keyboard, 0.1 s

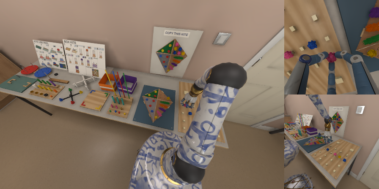R 369 697 413, 0 100 0, -41 0 91, 22, tips 0 -19 146, 16 9 146, -17 10 146. Base. Camera 1519, 0 80 60, 100 0 0

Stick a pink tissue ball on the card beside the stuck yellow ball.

> a22 w16 x15
